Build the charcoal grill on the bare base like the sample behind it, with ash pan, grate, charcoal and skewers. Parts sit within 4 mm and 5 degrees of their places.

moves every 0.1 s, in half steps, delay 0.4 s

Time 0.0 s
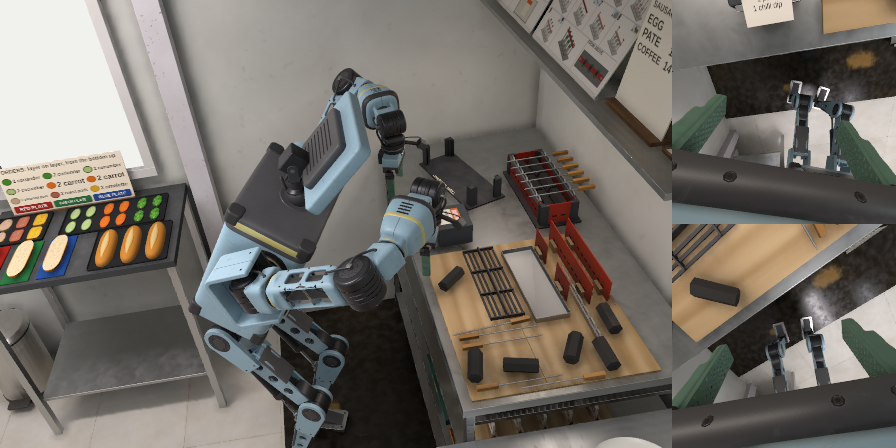C537 R529774575500600500473500404110e483733515 L512769657500600500472500404110e486717730

hold
R500496500 L500496500
R500484500e506510500 L500484500e494482500
R498468500500500498500e510508503 L498470500500500498500e490462499
R500454500e508494505 L498456500e488448499
R500446500e503482510 L498448500e486444497
R500446502e503478512 L500446500500500500500e486446497
R498452502498500500500e499476510 L500452502e486450499
R498458500498500498500e495472508 L500460502e488452499
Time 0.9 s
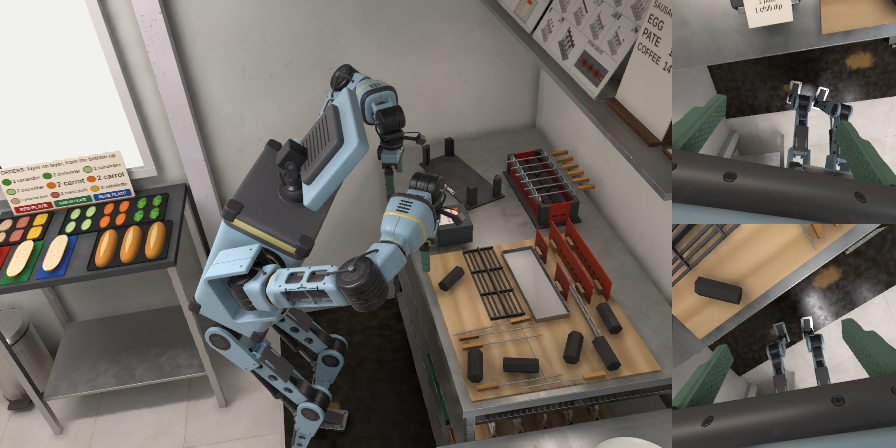C537 R529767575501600500473500404110e485733515 L512763657501600500472500404110e484710729

R500462500e494472506 L500462500500500498500e490452499
R500456500e493468510 L498456500e488448499
R500454500e491466511 L498456500e486444497
R498458500e489466511 L500458500e486444497
R498460502e487468511 L500460500e486446495
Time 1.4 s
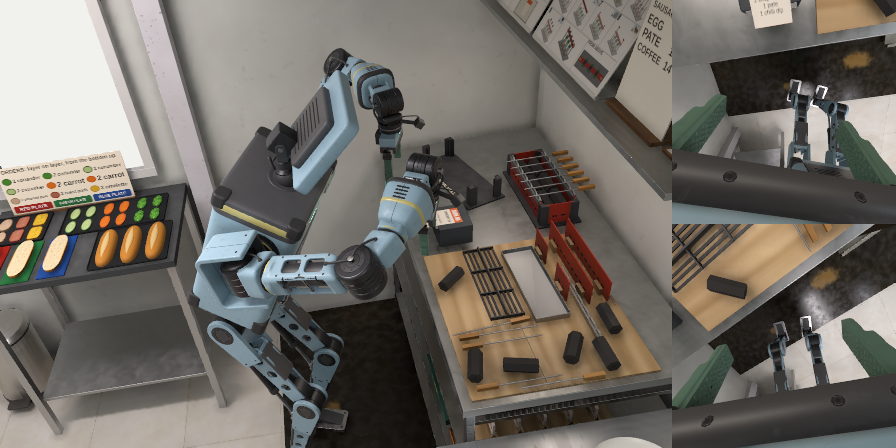C537 R528755575502600499473500404110e485728517 L512751658502600499472500404110e481699729

R500462500e487470513 L500462500e484448495
R500466500e487474515 L500466500e486450495
R500470500e485476517 L500468500e486450493
R502476500e482480521 L502472500e487450491
R504490498502500502500e480490523 L504486500500500502500e491454487
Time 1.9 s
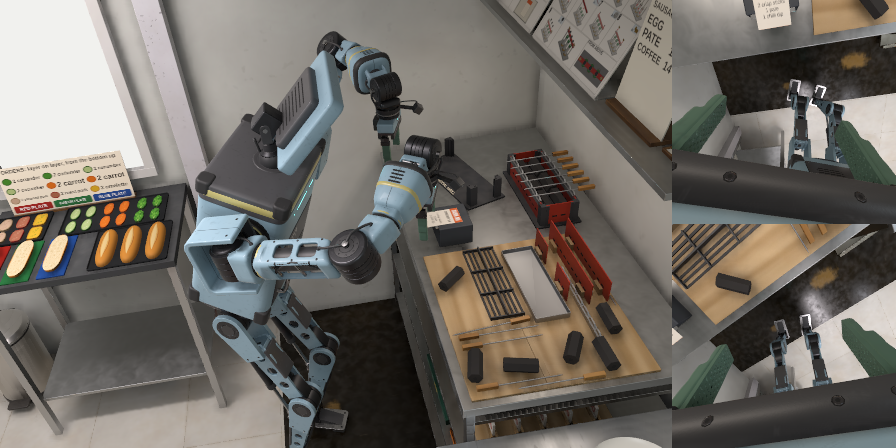C537 R528742575502600499473500404110e481717521 L512738658502600499472500404110e477682727

R504504498502500504500e491508519 L506500498500500504500
R504512498e501514510
hold
hold
hold
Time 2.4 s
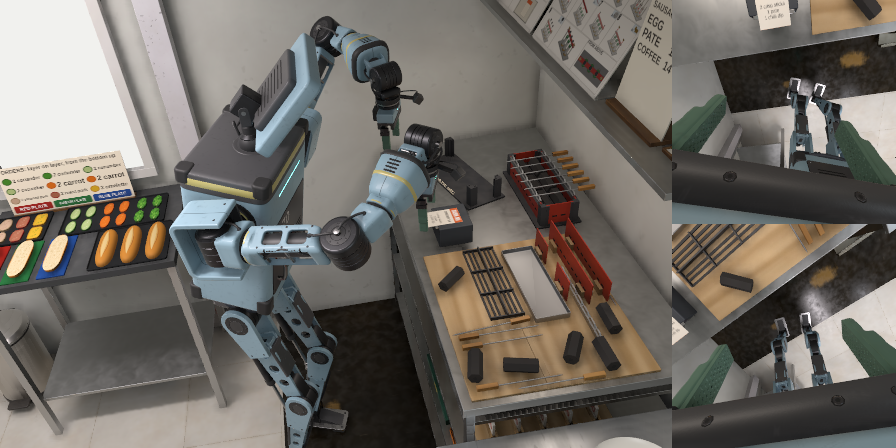C537 R528737575501600500473500404110e478713525 L512732658502600499472500404110e474671725

hold
R500498500 L500500500 B503500494
B509500482
B517500468
B523500455
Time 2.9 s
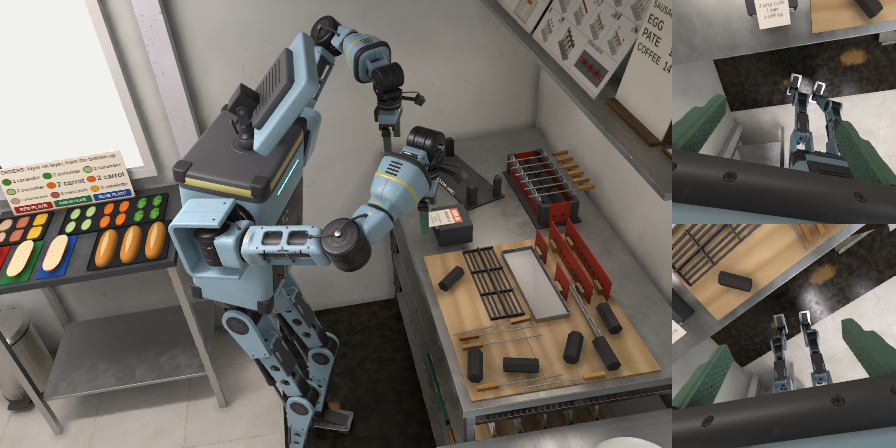C537 R529738575500600500473500404110e478715526 L512733657501600499472500404110e475671724

B529500444
B533499435
B537499429
B539498425
B539498424
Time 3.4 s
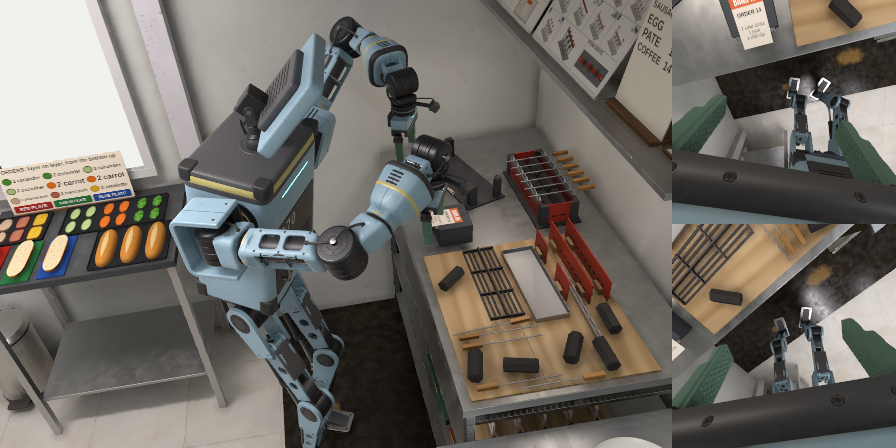C537 R531738561500600500463500407110e476715519 L524734645500600499462499407110e490671717

B538498425
B535499430
B532499437
B527500447
B522500458
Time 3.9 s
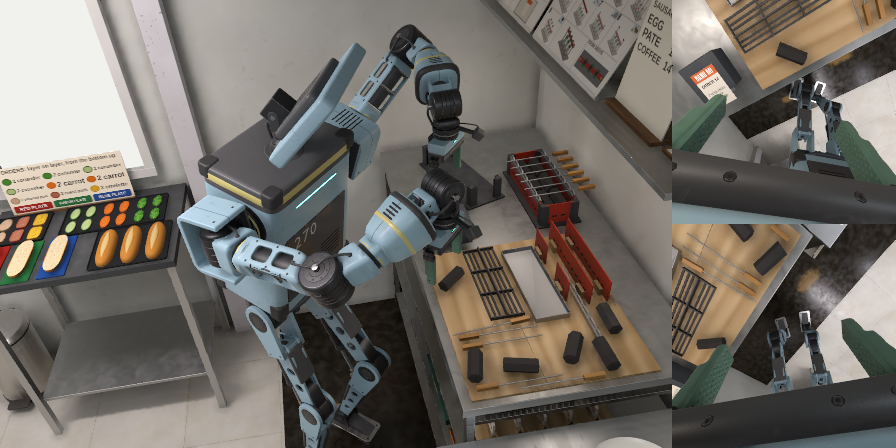C537 R531738524500600500439500421110e467715499 L547734606500600499439500421110e532671686

B515500470
B508500484
hold
hold
hold
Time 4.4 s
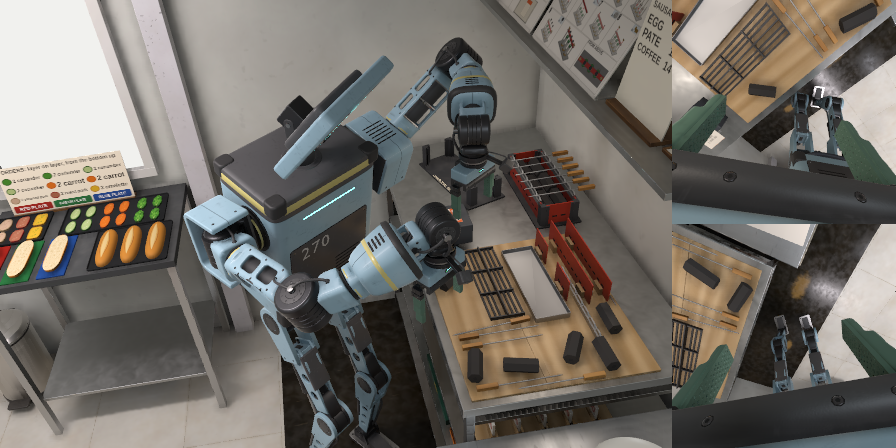C537 R524738495500600500424500435110e454715484 L557734573500600499423500436110e562671650

hold
hold
hold
hold
hold
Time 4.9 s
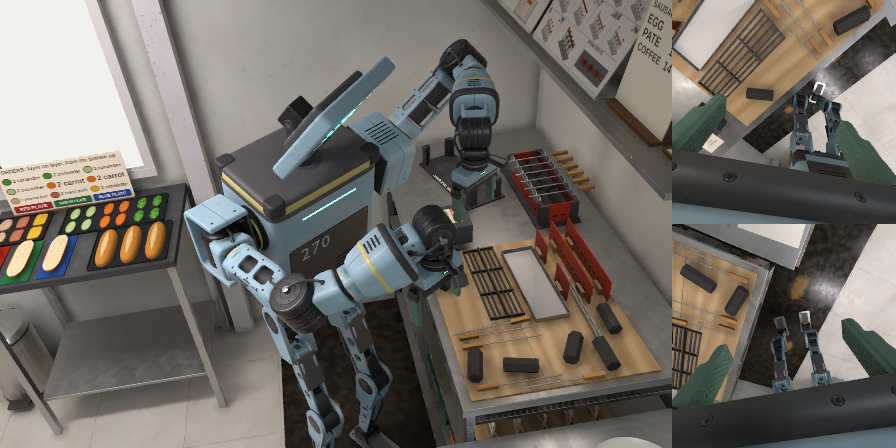C537 R523738495500600500423500436110e454714483 L556733572500600499423499436110e563671649

R500500500 L500500500 E508498
E532491
E566481
E598472
E617467
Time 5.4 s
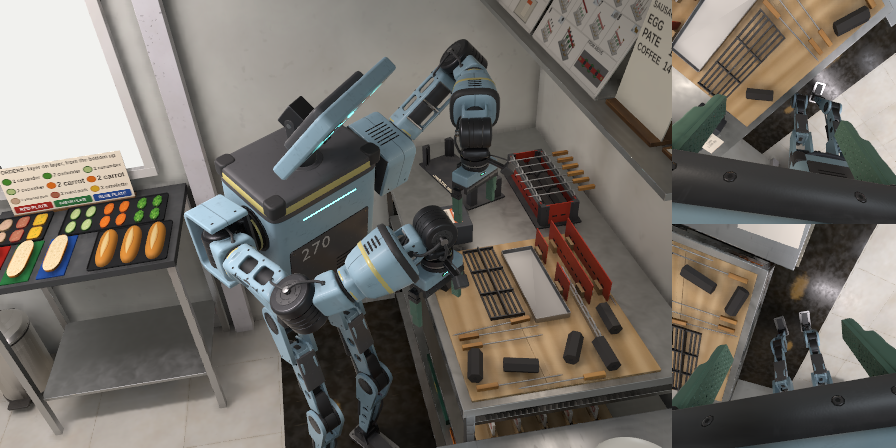C537 R523738495500600500423500436110e454714483 L556733572500600499423499436110e563671649

E616467
E597472
E563482
hold
hold
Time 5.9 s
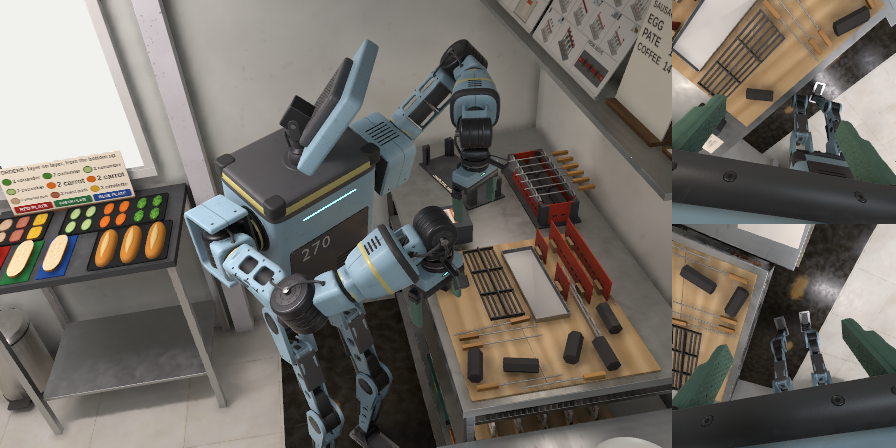C537 R523738495500600500423500436110e454715483 L556733572500600499423499436110e563671648

hold
hold
hold
hold
hold
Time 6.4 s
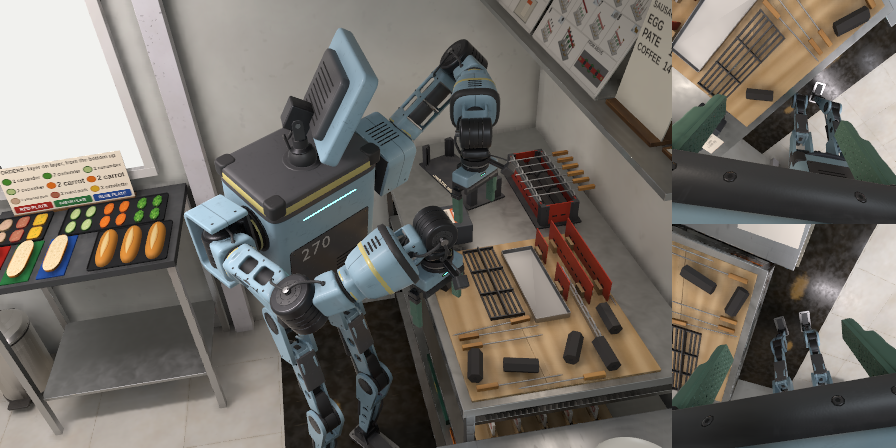C537 R523738495500600500423500436110e454715483 L556733572500600499423499436110e563671648

hold
L496502497497496504500
L493502495495492507500
L491502494492486511500e498502512
L487502492489482514500e495500515
L484500487485478518500e497504518
L483498481482472523500e498506522
L482498477481466527500e498506526
L482492473478460531500e500512526
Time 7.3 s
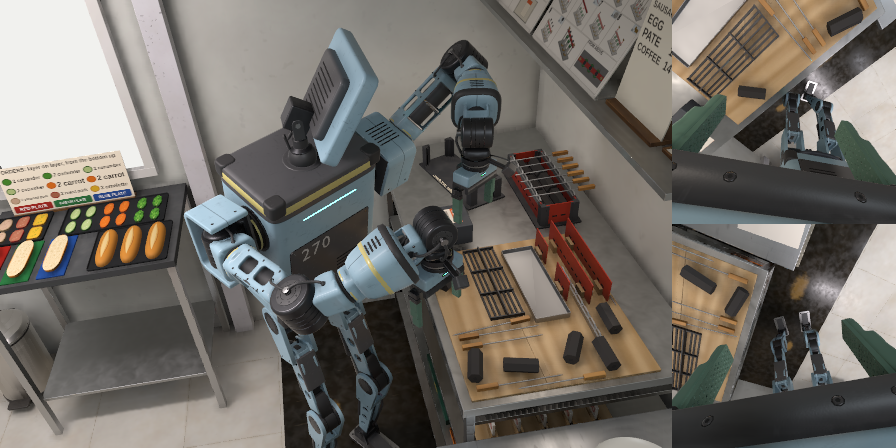C537 R524738495500600500423500436110e454715483 L555734571494600494428492431110e563671650

L483486469477456537500e499514530
L488480465475452540500e498516534
L496474463474446544500e498518536
L505466460473442550500e498520536
L515460458472438554500e498522536
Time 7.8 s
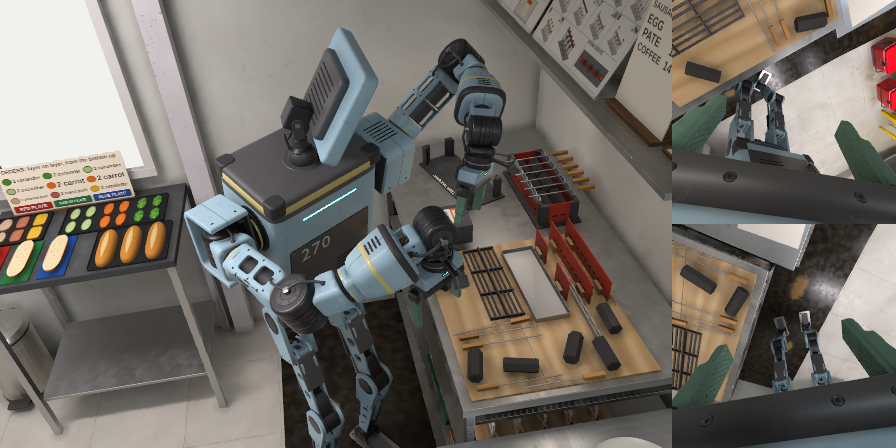C537 R523738495500600500423500436110e454715483 L550733566477594476453468418110e562673655

L530456458474434558500e500526536
L545452463475430565500e500530536
L562452470474428571500e500532536
L579458477473426572500e500534536
L593466488475426575500e500536535
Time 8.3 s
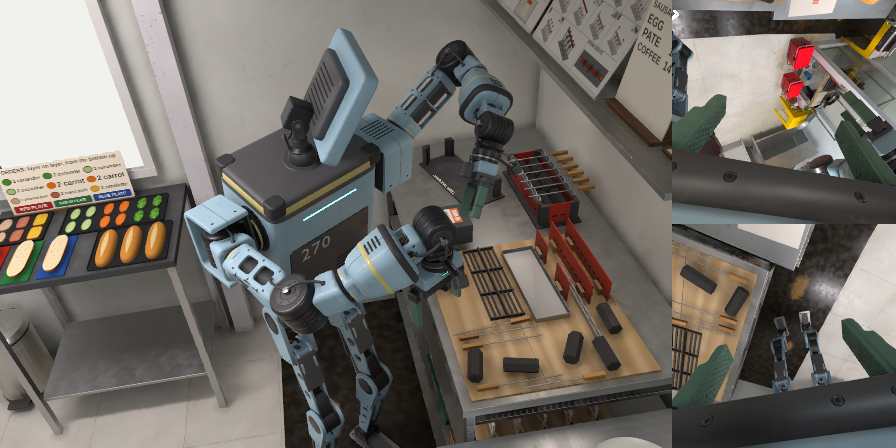C537 R523738495500600500423500436110e454715483 L550725555462570439517441421110e562678665

L608482500478426581500e501538531
L615496514477424583500
L619514527479424584500
L615536540481424586500
L609562551483426586500
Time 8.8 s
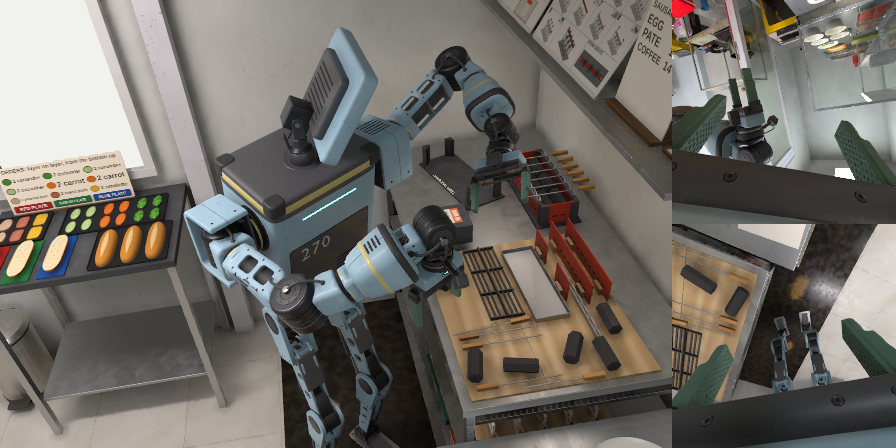C537 R523738495500600500423500436110e454714483 L568713548482531407590466472110e562686674

L597584559485426585500
L580602565490428583500e508546514
L559616569492430582500e508548512
L536628573496432581500e507542509
L513634575500434579500e508542501
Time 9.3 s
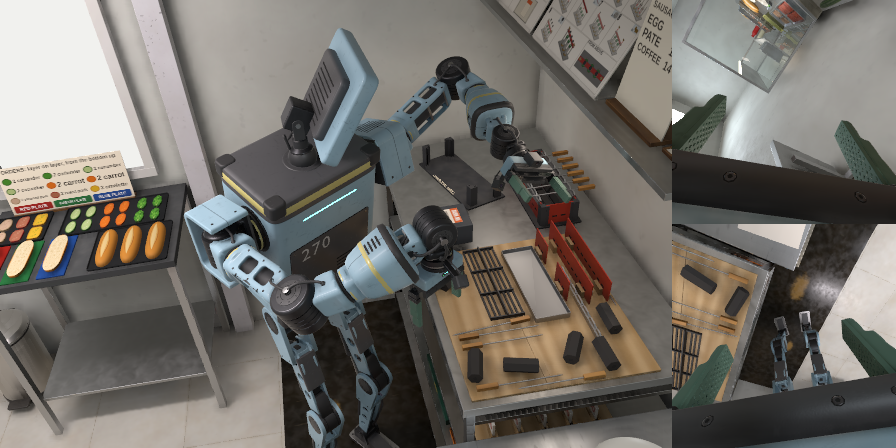C537 R523738495500600500423500436110e454715483 L599720556531519407582544537110e562697681

L491624574503434576500e508538501
L476608571504434572500e506530503
L464592569502434569500e504526501
L456576563503436563500e504524499
L451552559504440558500e499516504
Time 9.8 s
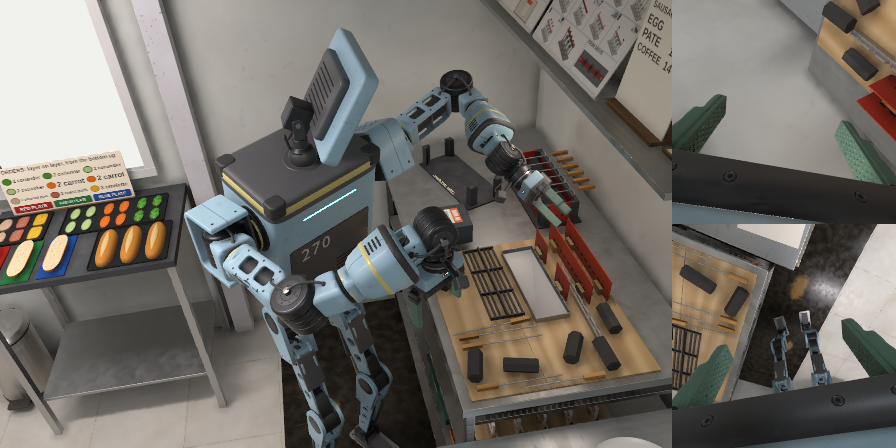C537 R523738495500600500423500436110e454714483 L612755576557555439487579559110e564710684

L444548553507446552500e502516500
L441540547510450546500e505516497
L442526541513456541500e504514499
L443526537514462539500e505512497
L448518532513466533500e502508498
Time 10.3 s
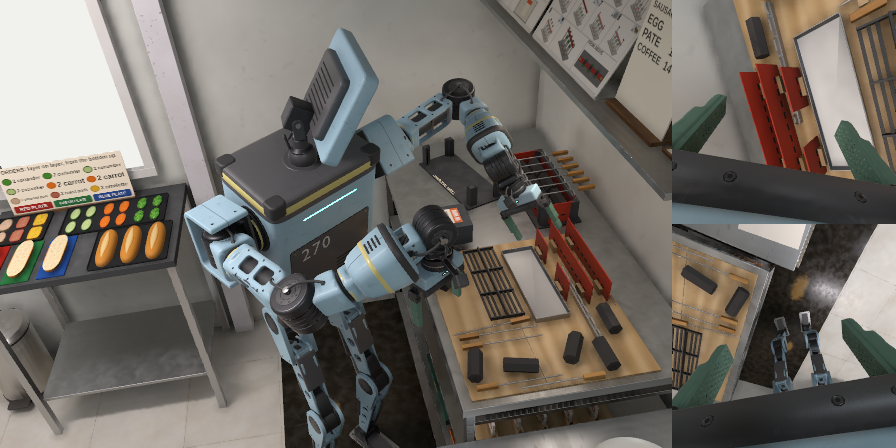C537 R523739495500600500423500436110e454715483 L601776593539587471418547532110e565716684

L454508529512472526500e500508500
L459506523512478522500
L467502517511482518500
L475504514508488514500
L484502509505492509500
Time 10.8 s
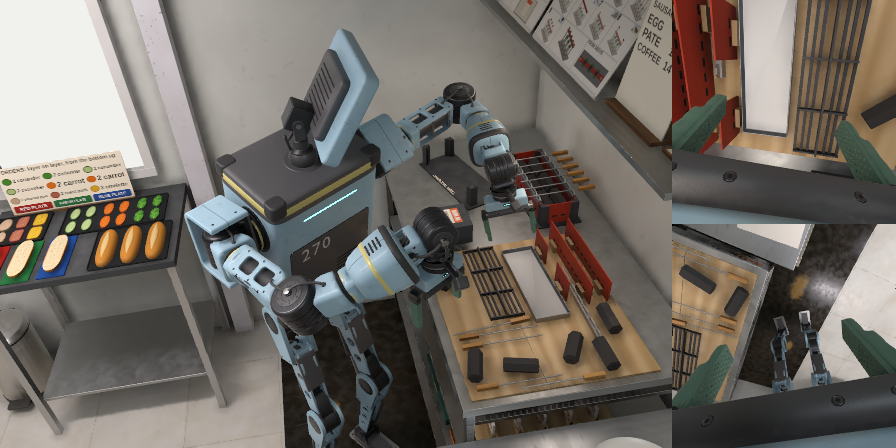C537 R524738495500600500423500436110e454715483 L586783603513599491401513501110e565718684

L491500507503496505500
L496500501502498502500
hold
hold
R478518498e472496485 L519510485
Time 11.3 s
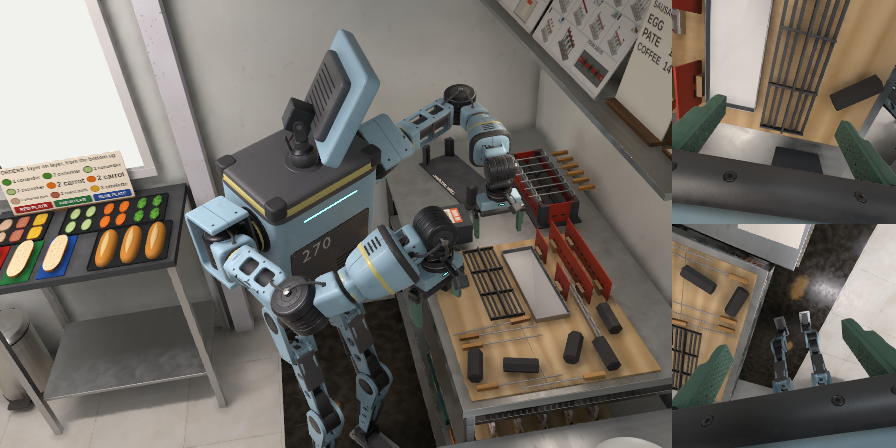C537 R523738495500600500423500436110e454715483 L579784607500600500401500489110e566719683

R454538498e443494468 L540524468
R426556495e413490452 L562538448
R408572494e395490447 L574550436
R397576494e390506453 L579552430
R393576496502500500500e395528462 L578546434
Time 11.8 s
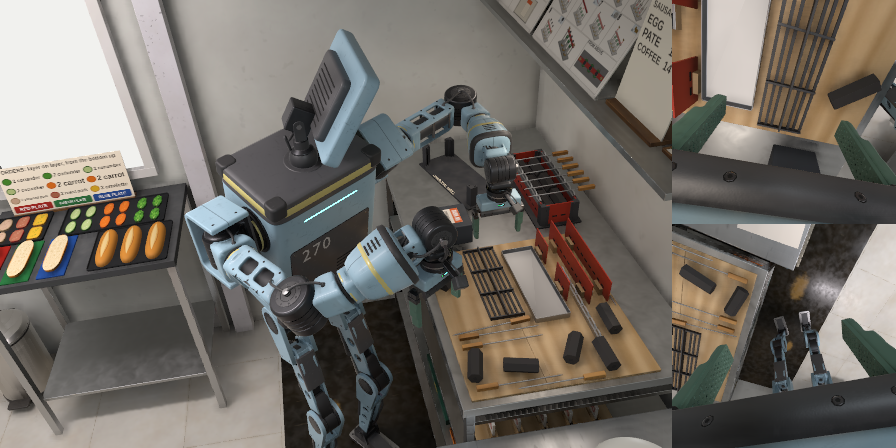C537 R522740495500600499423500436110e452715482 L581784607500600500401500488110e567720682

R393578498 L562536448
R393578498 L543526465
R395578498 L521510481
R393578496 L507502495500502498500
R393578496
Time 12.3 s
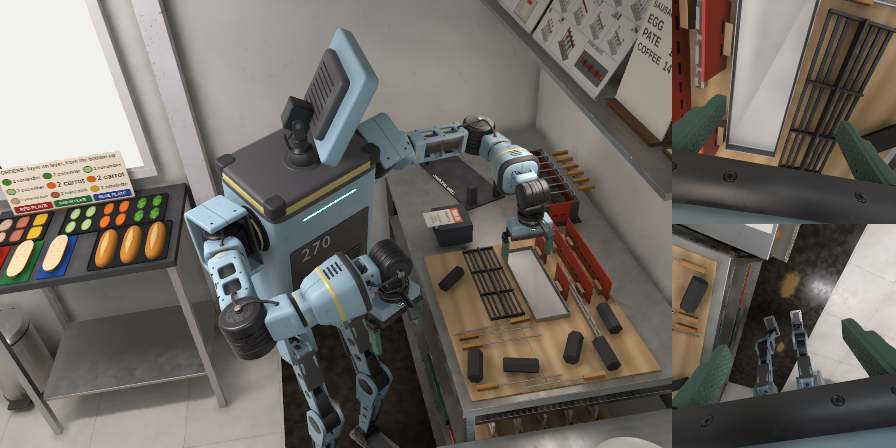C537 R495760493500600500423500436110e420719468 L601797589499600500401499488110e577740661

R395578496 L500500500500500498500
R399576497
R407570496
R427554498
R449536499
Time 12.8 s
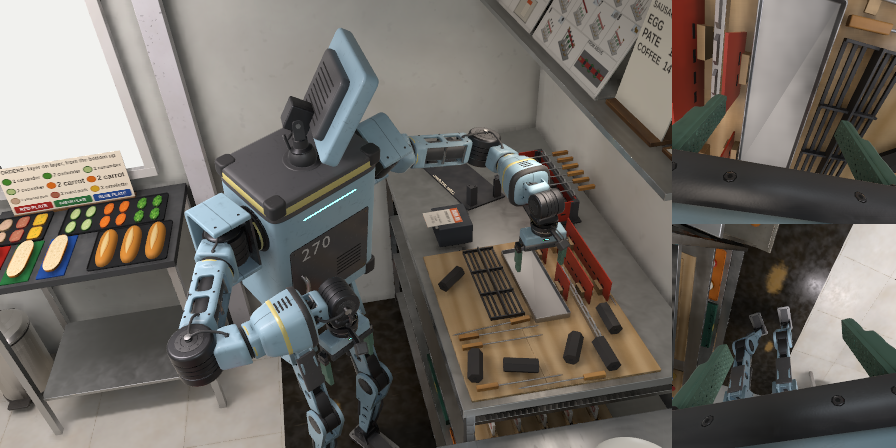C537 R470779492500600500423500436110e397728467 L605799585500600500401500489110e578742658

R474518500
hold
hold
hold
L500492524
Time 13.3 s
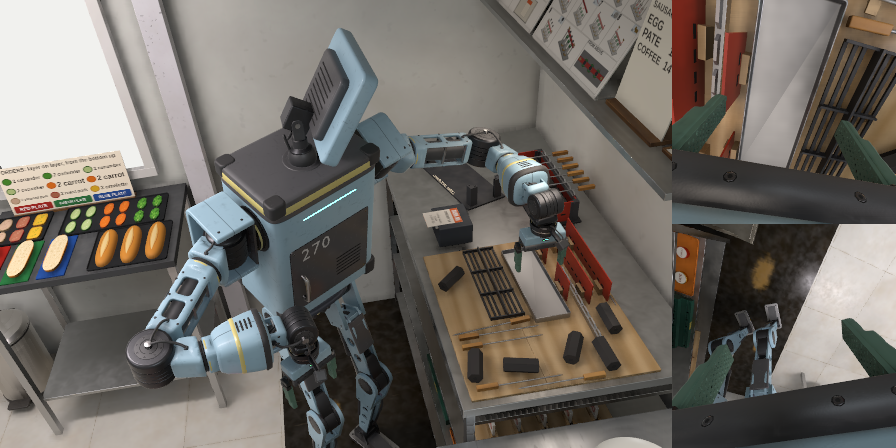C537 R448795492500600500423500436110e373733473 L605799585500600500401500489110e578742658

L498488546
L498506560500502500500
L496536556
L498556536
L500564512
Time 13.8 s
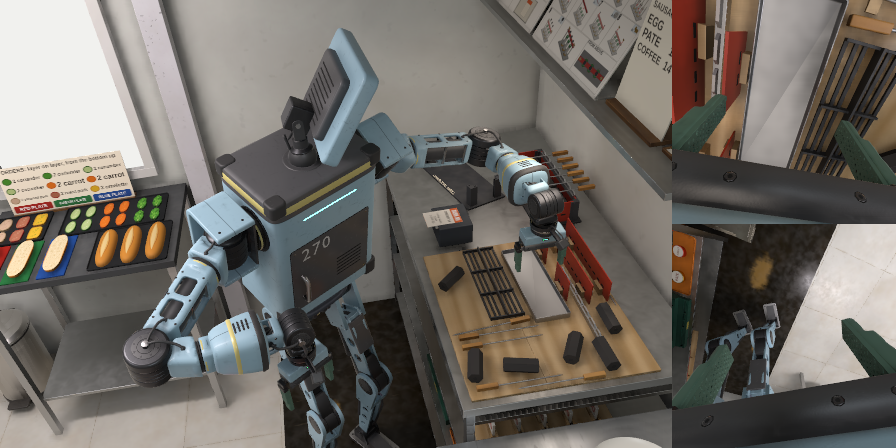C537 R447796492500600500423500436110e372733473 L605798589500600500401501489110e577740662

L500566500
L500566500e502516488
L500558502
L502544500
L500528502
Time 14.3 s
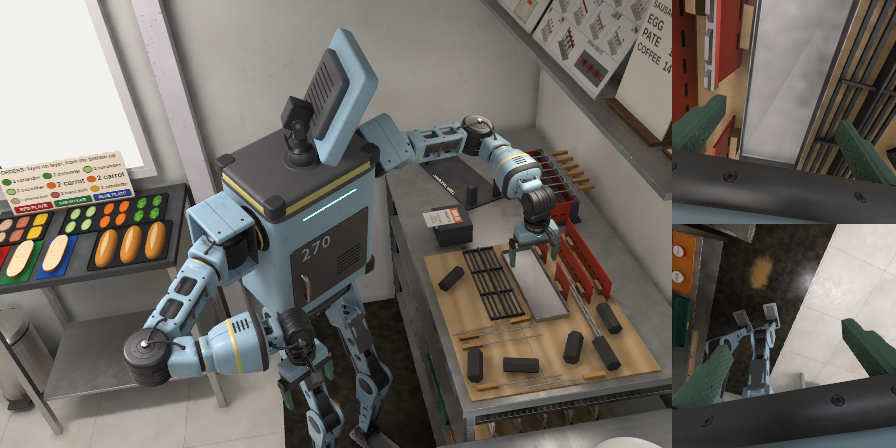C537 R447796492500600500423500436110e372733473 L605808598500600500401500490110e575738668

L498510500
hold
L500498500500500500476
hold
hold
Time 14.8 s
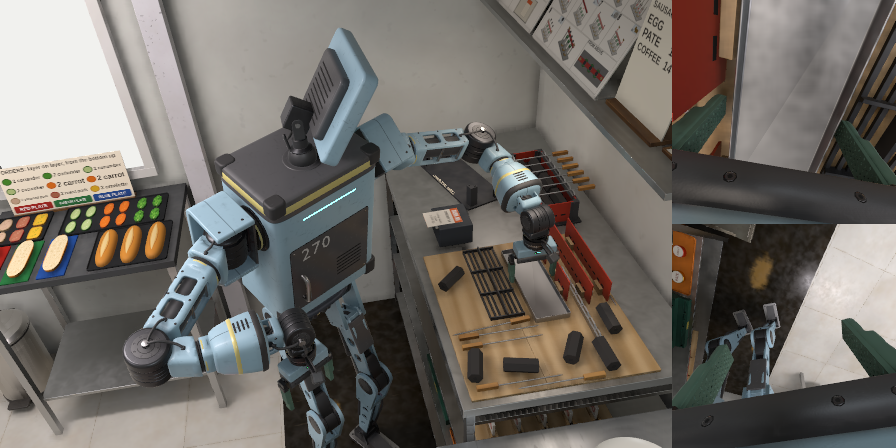C537 R447796492500600500423500436110e372733473 L605822598500600500401500490110e575742665

hold
hold
L500500500
hold
hold
L500472500
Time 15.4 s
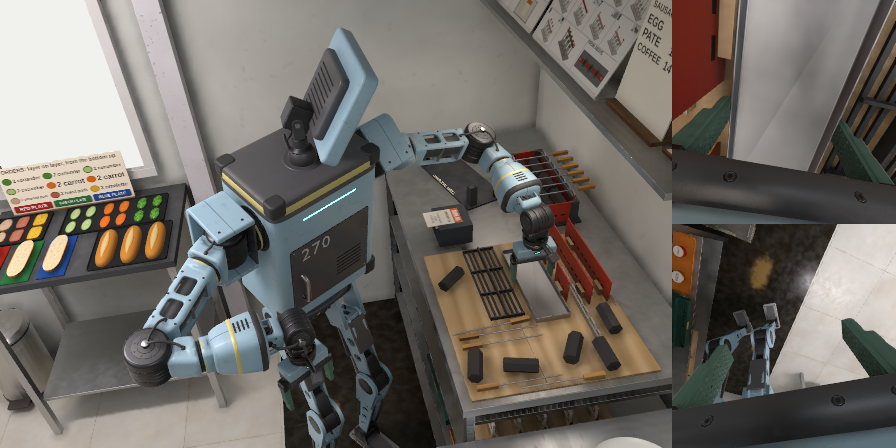C537 R447796492500600500423500436110e372733473 L605822598500600500401500490098e575742665

L500442498
L501416496
L500406500
L500402502
L499406508500498500500
L491422539500492500500
L482440578498482500500
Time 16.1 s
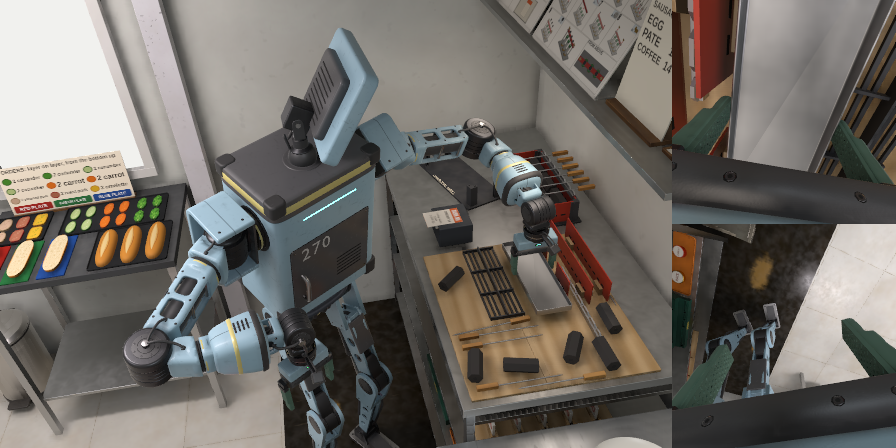C537 R447796492500600500423500436110e372733473 L605809598500600500401500490098e575737668

L475470611498476500500
L472492629500474500500
L471502633502472502500e423408572
L469502633502470502500e419418559
L469504633500472500500e416424548
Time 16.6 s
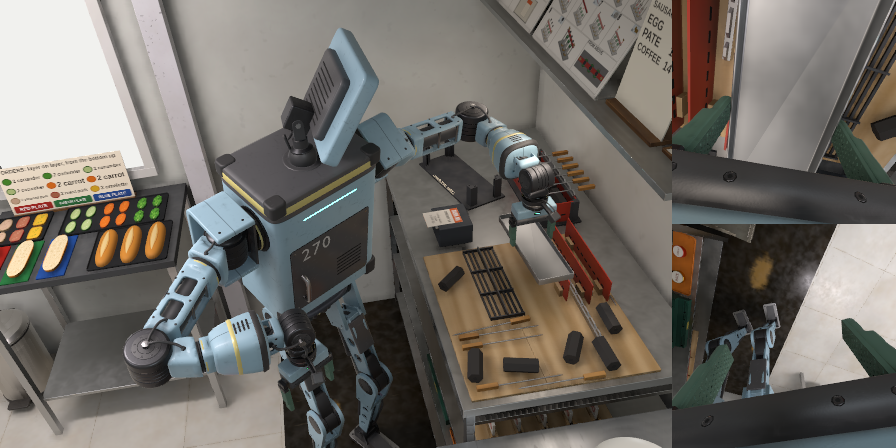C537 R447796491500600500423500436110e372733473 L603790606501600500401501484098e571726677

L469504635502472500500e416434538
L468502637502472500500e417446532
L469502635502472500500e422458527
L471500633500472500500
L469502633500472500500
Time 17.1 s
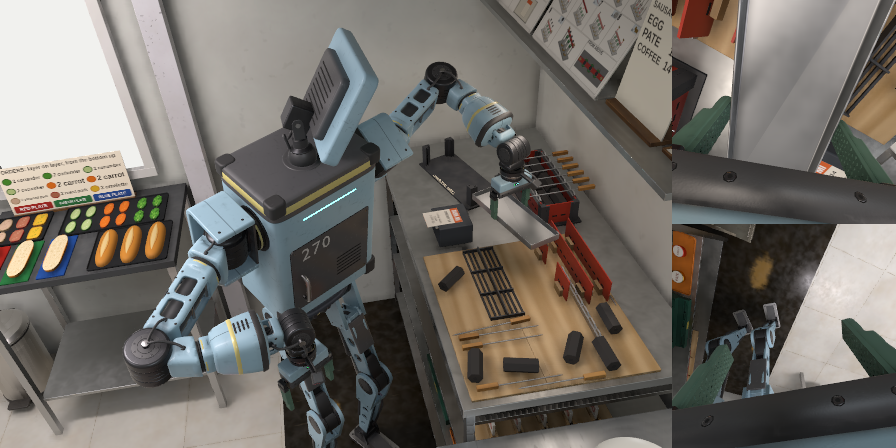C537 R447796492500600500423500436110e372733473 L594790645500600500410500457098e545699697

L469504635502472500500
L469502633502470500500
L469502633502470500500
L469504633502472500500
L467504632502472500500
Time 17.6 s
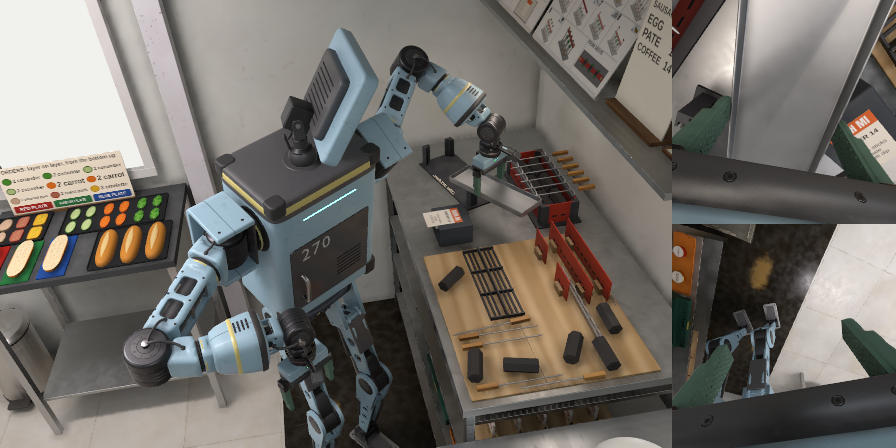C537 R447796492500600500423500436110e372733473 L586792681499600500424500435098e526691703

L467504632500472500500
L470502629500472500500
L471502621502474500500
L478502594502480500500
L485500564502486500500
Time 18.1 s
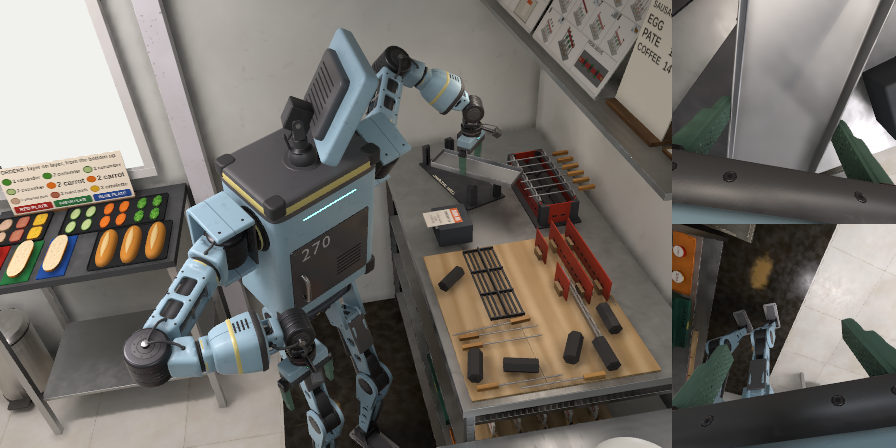C537 R447796492500600500423500436110e372733473 L578793716498600501445500417098e515695707

L495498532
L499498508
hold
hold
L502502500500514500500
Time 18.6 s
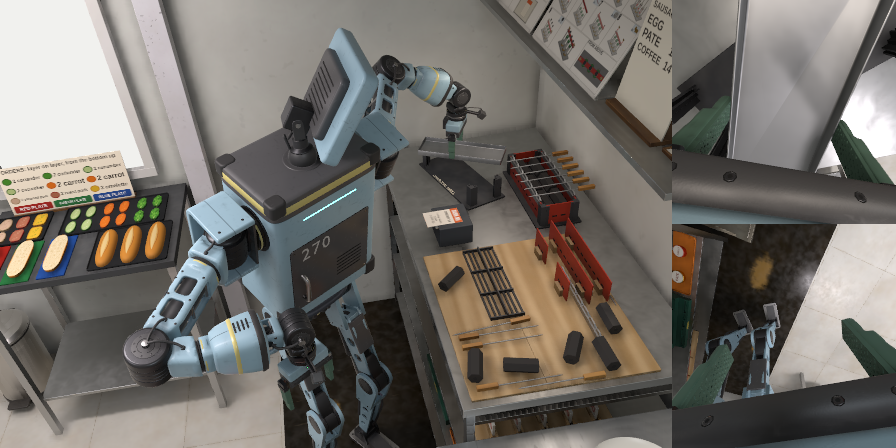C537 R447796492500600500423500436110e372733473 L572794742498600501461500408098e513702710

L504508503498530500500
L506514503498546498500
L506516503500556498500
L506516503500558500500
L506516501498556500500
